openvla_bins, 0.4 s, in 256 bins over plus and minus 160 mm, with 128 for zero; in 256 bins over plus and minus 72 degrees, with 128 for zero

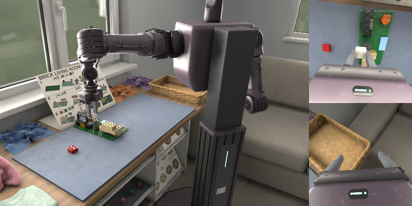R 377 -166 1687, -9 40 91, 99 -3 11, 110. L -298 51 1244, -3 91 40, 54 -32 78, 31. Base. Camera 683, 3 -91 -41

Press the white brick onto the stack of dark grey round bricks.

128 128 128 128 128 128 255 134 130 146 128 123 126 0 128 128 128
